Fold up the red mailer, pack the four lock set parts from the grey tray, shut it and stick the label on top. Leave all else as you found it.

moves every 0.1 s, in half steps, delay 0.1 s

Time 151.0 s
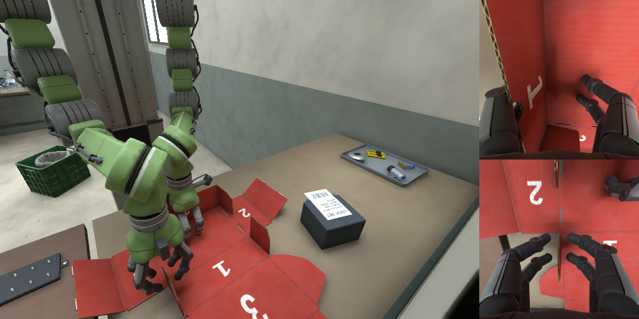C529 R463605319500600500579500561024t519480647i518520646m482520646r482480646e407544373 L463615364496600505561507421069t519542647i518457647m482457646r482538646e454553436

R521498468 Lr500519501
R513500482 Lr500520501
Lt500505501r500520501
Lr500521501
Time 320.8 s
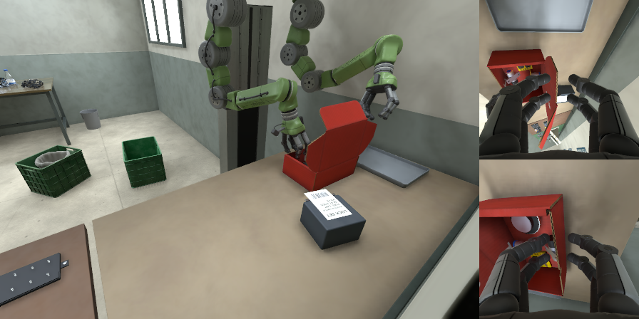C529 R558598447529595495454518587028t519478646i518522646m482521646r482477646e483559498 L625562445485585450558467426028t518522646i518478646m482478646r482522646e589547525

R475426472508498500500
R469424455504500496500
R463418435500502489500
R459414419499504484500
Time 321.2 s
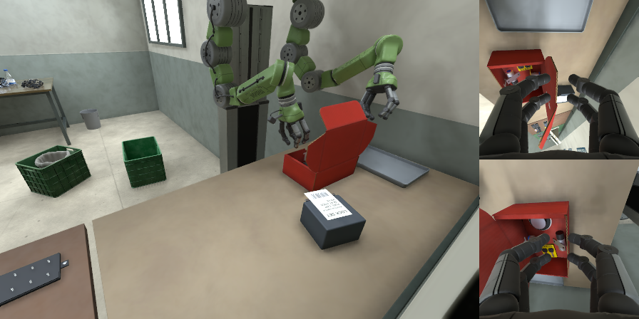C529 R553585440532595499454516587028t519478646i518522646m482522646r482478646e487557495 L625562445485585450558467426028t518522646i518478646m482478646r482522646e589547526

R458414412499504482500
R459418411497504483500
R466424412497504483500
R489444415494504486500
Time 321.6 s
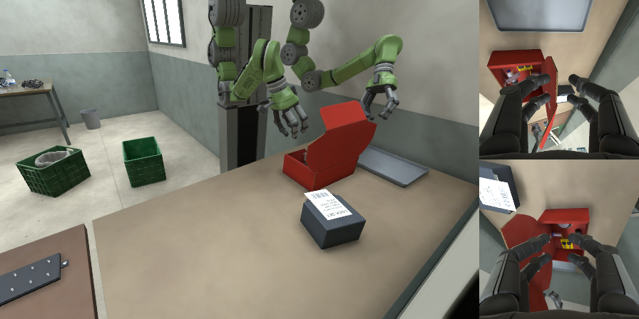C529 R545565419545589497460524588028t519478646i518522646m482522646r482478646e493551481 L625562445485585450558467426028t518522646i518478646m482478646r482522646e589547526

R517472418490502490500
R533492431487502493500
R531500449489502494500
R521502470
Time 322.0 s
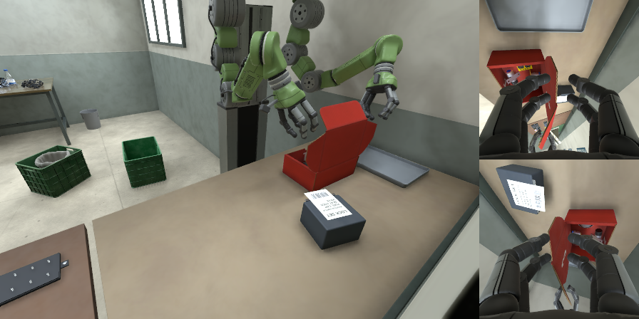C529 R550562403551586491462532587028t519478646i518522646m482522646r482478646e496551470 L625562445485585450558467426028t518522646i518478646m482478646r482522646e589547526

R510500490
hold
hold
hold
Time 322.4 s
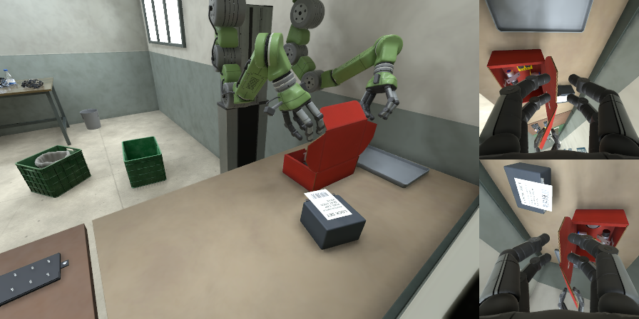C529 R551562402551585490463533587028t519478646i518522646m482522646r482478646e497551469 L625562445485585450558467426028t518522646i518478646m482478646r482522646e589547526

R508510497t500505500i500495500m500496500r500504500 L497512494501498501500t500496500i500504500m500505500r500496500
R517522494 L496524490503496500500
R518530499503500500500r500505500 L492530489501496501500t500496500i500504500
R516528501t500503499i500496499m500496499r500504499 L490530490t500497499i500504499m500504499r500496499
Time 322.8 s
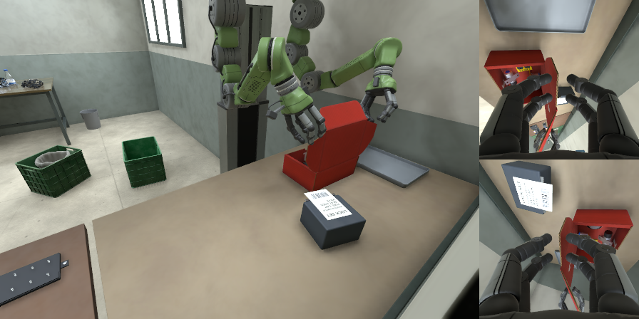C529 R553565401551586490463532587020t519482646i518518646m482519646r482481646e497551469 L624565444485586451559468426021t518519646i518481646m482482646r482519646e589548525

R513528504500500500500t500510496i500485494m500486495r500515494 L490526493t500489496i500516494m500516494r500485494
R510524507t500501500i500497500m500498500r500502500 L492522494t500498499i500503499m500503499r500497499
R506514506t500506498i500491497m500491497r500509497 L493512499t500492497i500512496m500512495r500489496
Rt500495502i500507503m500506503r500493503 L497504500t500505503i500493504m500492504r500507504
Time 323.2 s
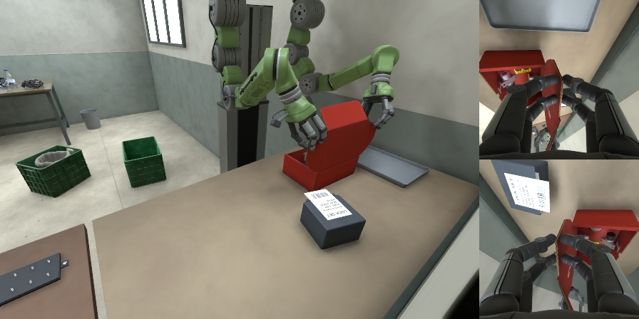C529 R556570401551586490463532587006t519488645i518510644m482511644r482489644e498553470 L623571442485586451560468427006t518512644i518490644m482490644r482510643e587550526

R499500501 Li500493503m500493503
Ri500508503r500492503 Lt500506503i500491504m500490504r500508504
Rt500501501i500499501m500499501r500501501 Lt500499501i500501501m500501501r500500501
Rt500504500i500496500m500496500r500504500 Lt500495500i500505500m500505500r500495500
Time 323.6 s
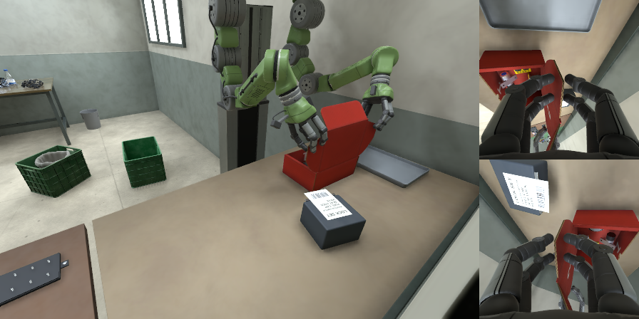C529 R556571401551586490463532587015t519484646i518516647m482515646r482483647e498553470 L623571441485586450560468427016t518516647i518484647m482484647r482516647e587550526

Rt500504500i500495500m500495500r500506500 Lt500494500r500493500
Rt500504500i500495500m500495500r500505500 Lt500494500i500506500m500506500r500494500
Rt500504500i500495500m500495500r500505500 Lt500494500i500505500m500505500r500494500
Rt500504500i500495500m500495500r500506500 Lt500494500i500505500m500505500r500494500
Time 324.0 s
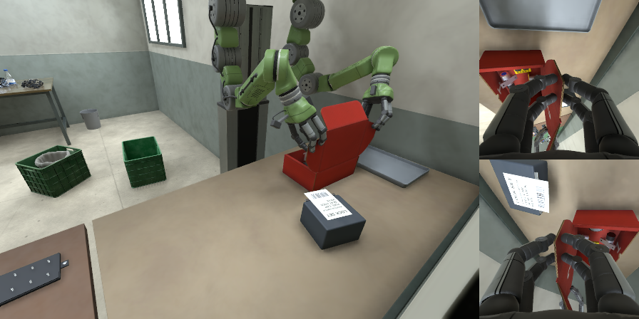C529 R556571401551586490463532587005t519489646i518510647m482510647r482489647e498553470 L623571442485586450560468427003t518509647i518490647m482490647r482510647e587550526

Rt500504500i500495500m500495500r500506500 Lt500495498i500507497m500508497r500492497
Rt500505498i500492496m500492496r500509496 Lt500485491i500523487m500523487r500478487
Rt500515492i500477487m500477487r500523486 Lt500475484i500535476m500535476r500466476
Rt500524485i500465475m500465476r500535475 Lt500473482i500538472m500538472r500463472
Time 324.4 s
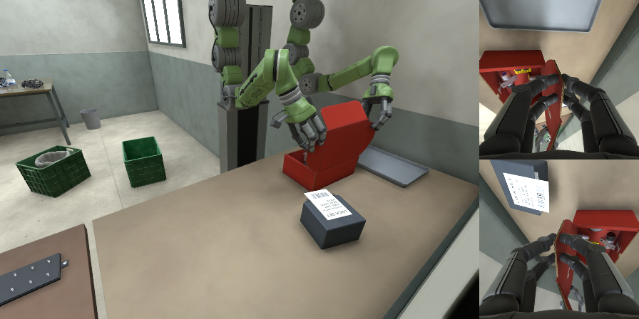C529 R556571401551586490463532587000t519492647i518508647m482507647r482492647e498553470 L622571442485586451560468427000t518507646i518493646m482492646r482506647e587550526

Rt500526483i500463473m500464473r500538472 L500496503i500537474m500537474
R499496501i500464474m500464474r500537473 Lr500464473
Rm500465475
hold
hold
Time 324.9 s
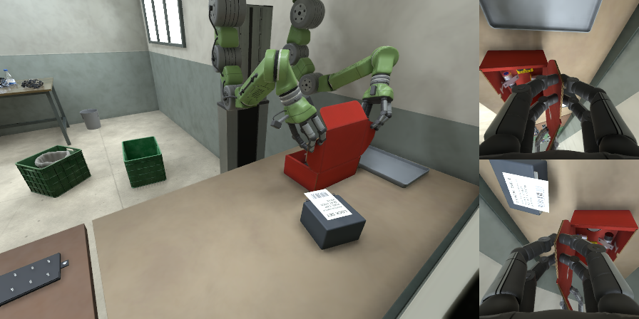C529 R556571401551586491463532587000t519493645i518506645m482506645r482493646e498553470 L622571442485586451560468427000t518506646i518493646m482493646r482506646e587550526

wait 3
L500498503500498500500
R496498504503508500500 L497498506504492501500
R494498508508516503500 L494498508507484504500
R493498516513530504500 L489498514508470509500
R491498523516544504500 L484498518511456511500
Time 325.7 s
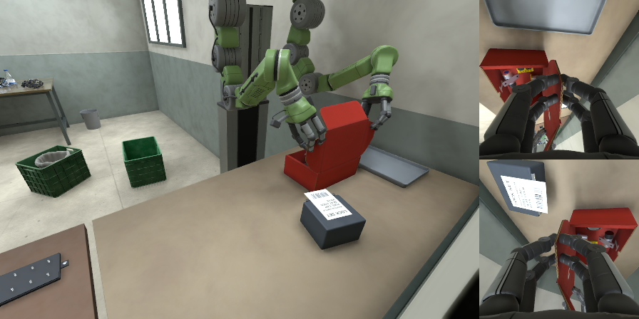C529 R556571402549587490469528591000t519493645i518506645m482506645r482493646e498553471 L622571442487587453567472431000t518506646i518493646m482493646r482506646e586550527

R493498530514556503500 L479498521508446511500
R494498534513562499500 L473498521506440511500
R496500535510562496500 L469500520500438511500
R498500538509562494500 L466500517497436511500r500465475
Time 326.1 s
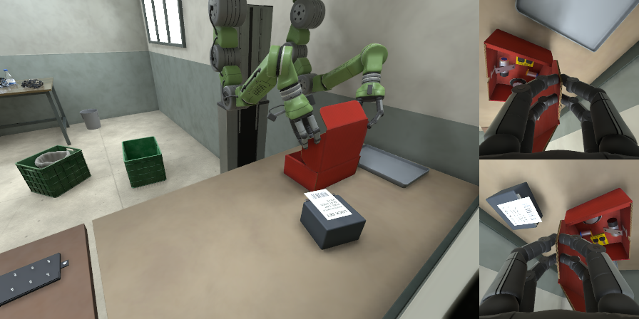C529 R555571408542589480508518598000t519493645i518506645m482506645r482494646e496556479 L618571446498589454590482461000t518506646i518493646m482493646r482505645e580553532

R504502535509564492500 L466502514496436510500
R508504534507564490500 L467502510494436511500
R510504533506564489500 L466504506491438511500
R513504533504562484500 L466502503490438510500
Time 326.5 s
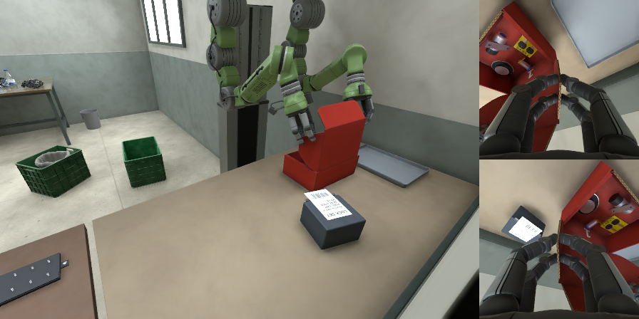C529 R555572414535588467551512585000t519494645i518506645m482506645r482494645e493558487 L611572448513588454599488506000t518505646i518493646m482493646r482505645e575555539

R514504531503562483500 L465504501487438510500
R514506531500560480500 L465504501482438510500
R511512534493556476500 L465510507475444506500
R506518537483548472500 L465516513466452500500
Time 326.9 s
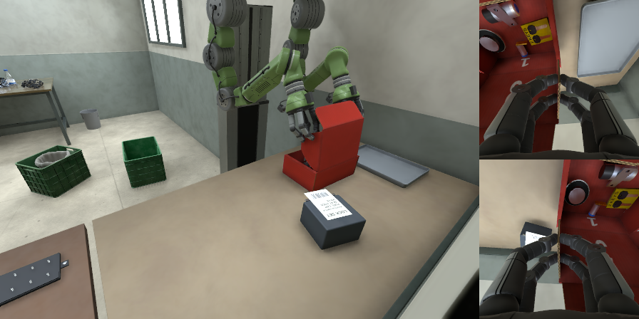C529 R558573419528585455581504559000t519494645i518506645m482506645r482494645e490560491 L606573448527585455589495544000t519505645i518493646m482493646r482505645e574557543

R494526540473530470500t500523486r500535475 L469526523460470491500
R484532538466514472500 L473532532458488483500
R480538534462504473500 L477538534459498479500
R480542531460500474500 L482542532458500477500
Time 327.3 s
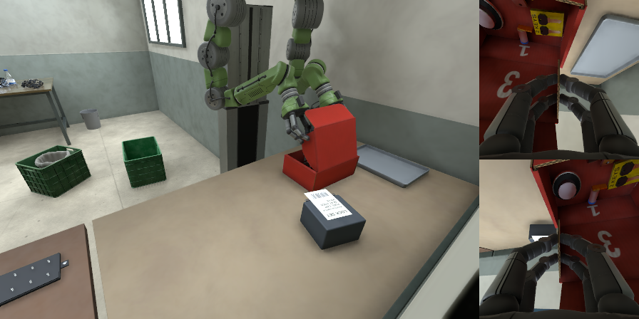C529 R557578426530570435592495538000t519494645i518506645m482506646r482494645e474561500 L600578452543569443577505564000t519505645i518493646m482493646r482505645e574558561

R482544527459498476500 L484544527459502476500
R486546523460496477500 L486546523463502477500
R490536516470496482500 L490536516472502483500
R496524510482496487500 L493524510480502489500
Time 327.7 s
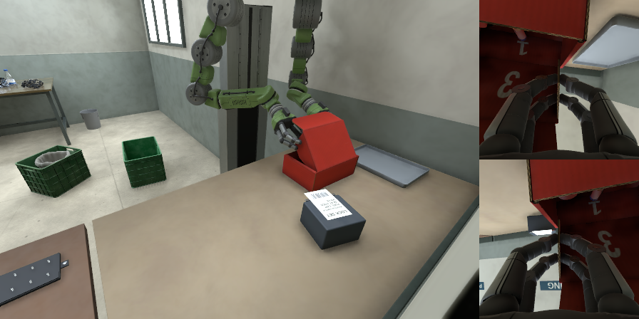C529 R554587432542540418590491542000t519494645i518506646m482506646r482494645e452556502 L597587458553540426579509561000t518505645i518493646m482493646r482505645e585554578

R499512504490498493500 L497512506489502494500t500476485i500538473m500537473r500466476
hold
L500500500
R500498500
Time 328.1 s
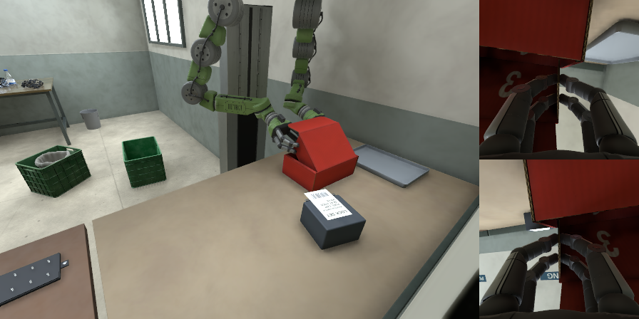C529 R553589433545533417589490544000t519494645i518506646m482506646r482494645e451555501 L596589459553533422580510559000t519505645i518493646m482493646r482505645e586554579

Lt500481489i500530481m500530481r500473483
L501498501501502499500t500493497i500511495m500511495r500490495
L500498503501504496500t500501500i500499500m500499500r500500501
L501498504503504494500t500501500m500499500r500501500
L499498507503506494500t500502500i500499500m500498500r500501500
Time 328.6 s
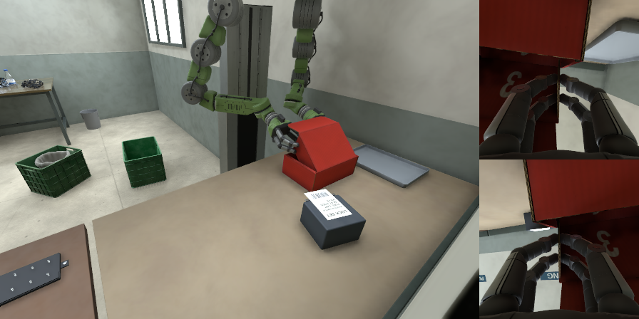C529 R553589433545533417589490544000t519494645i518506646m482506646r482494645e451555501 L596589459552533421581509558000t519506646i518491646m482492646r482507646e586553580

Rm500464474 L493492521503506494500i500499500m500498500r500501499
L487486535504506496500t500505500i500495500m500494500r500505499
L490484544509506494500t500513500i500489500m500489500r500512499
L500486545517508492500t500521499i500484500m500484500r500518500
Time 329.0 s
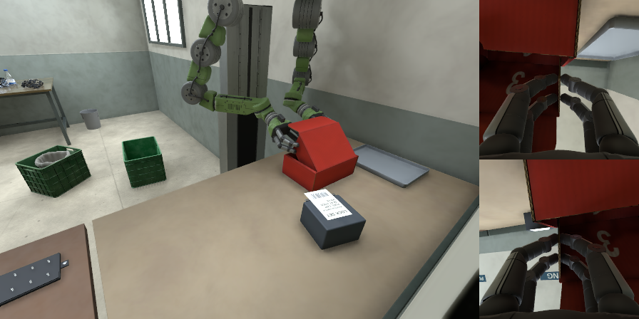C529 R553589433545533417589490544000t519494645i518506646m482506646r482494645e451555501 L594587463550533420584504554005t519510646i518489647m482489646r482510646e590551584

L520494542533514487500t500521499i500481500m500482500r500519500
L539498537547518487500t500517500i500482500m500481500r500518501
L545496528550520487500t500509501i500487500m500487500
L540488523545522489500
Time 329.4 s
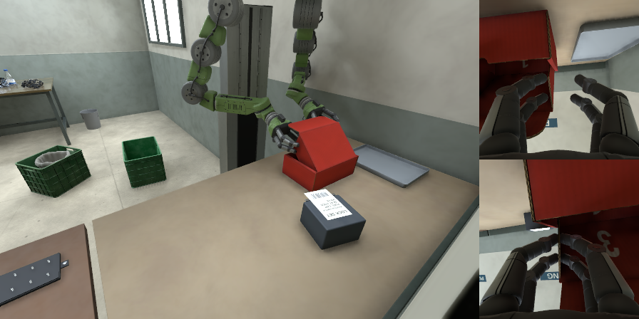C529 R553589433544533417589490544000t519494645i518506646m482506646r482494645e451555501 L598586472546547425588487545047t519533646i518470647m482471647r482530646e585545593

L537486517542524489500
L534482511541526490500
L527458504547530493500
L517426494552534493500
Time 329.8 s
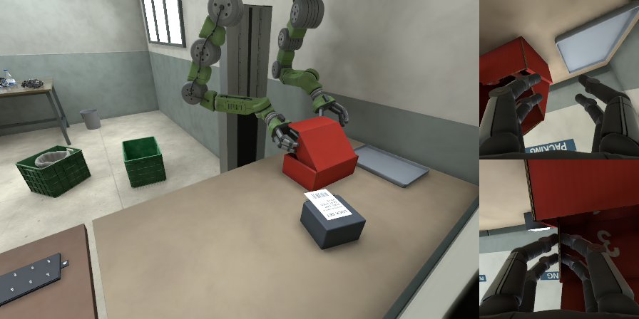C529 R553588433544533417589490544000t519494645i518506646m482506646r482494645e451555501 L606584476539566436592469524058t519537647i518463647m482463646r482536647e559544590

Re500502500 L507410487555538496500e536520374
Re500504500 L499410482555542499500e556494363
Re500504500 L485414473552546502500e563474362
Re500504500 L449440449544554502500e560464379
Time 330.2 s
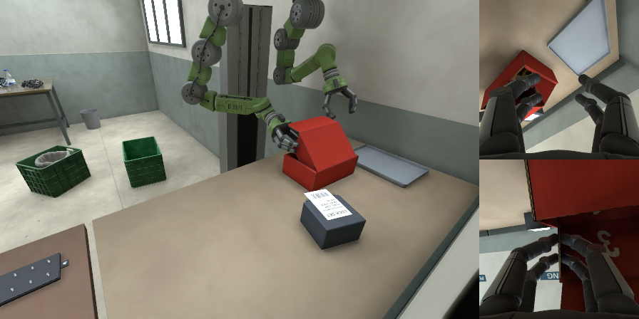C529 R553588433544533417589490544000t519494645i518506646m482506646r482494645e451556501 L607568475526586455592464485058t519537647i518463647m482463646r482537647e563547566

Ri500464474m500463473r500534476 L417470425535560504500
L400490416531564506500
L400494419527562507500
L411500428521558510500
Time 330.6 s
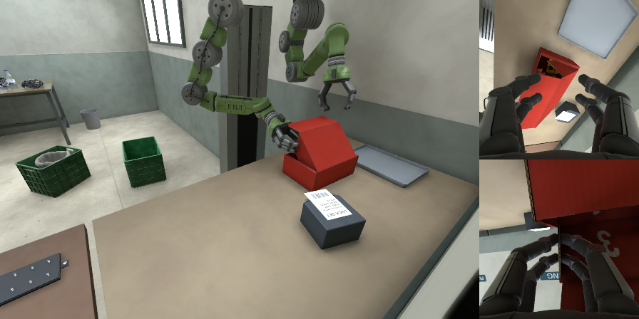C529 R553588433544533417589490544000t519494645i518506645m482506646r482494645e451556501 L593560462509596474577477441058t519537647i518463647m482463646r482537647e574539543

Re500502500 L427506440516550510500e503466432
L451518462507532507500e497484460
L473528482503514503500e497506486
Re500502500 L490534493e500522497
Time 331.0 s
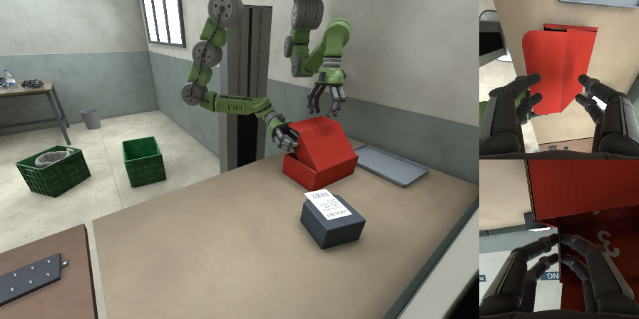C529 R553588433544533417589490544000t519494645i518506645m482506646r482494645e451556501 L577561450496599485553489416058t519537647i518463647m482463646r482537647e575531529

L497530500499502501500
L500518500
hold
hold
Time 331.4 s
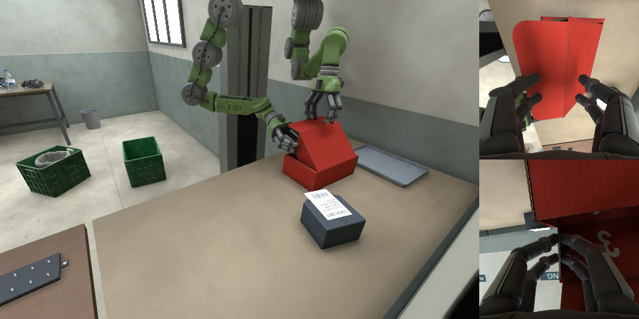C529 R553588433544533417589490544000t519494645i518506646m482506646r482494645e451556501 L576567449495599485551490415058t519537647i518463647m482463646r482537647e575535529

Rt499521487i500465475m500464474r500533478
Rt500511495i500481490m500481490r500517491
Rt501500500i500499500m500499500r500501500
Rt500499500i500501500m500501500r500499500
Rt500499500i500501500m500501500r500499500
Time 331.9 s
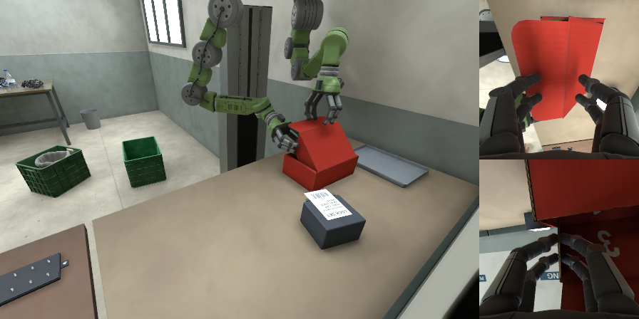C529 R553588433544533417589490544000t519492645i518507646m482508647r482493646e451556501 L576567449495599485552490415058t519537647i518463647m482463646r482537647e575535529

Rt500499499i500502499m500501499r500499499
Rt500498499i500503499m500502499r500497499
Rt500490500i500511500m500511500r500489500
R501498501t500481501i500516501m500517500r500482501
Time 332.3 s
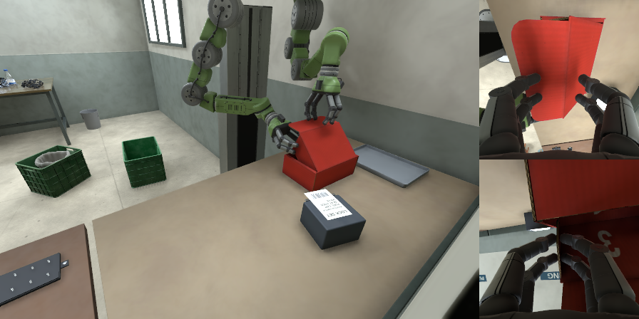C529 R553589432544533417589490543005t519489645i518510645m482510646r482490645e451557501 L576567448495599485552490415059t519537647i518463647m482463646r482537647e575535529

Rt500474500i500519501m500520500r500480501
Rt500473499i500520501m500519500r500481501
Rt500488500i500515500m500515500r500486500
Rt500498501i500510500
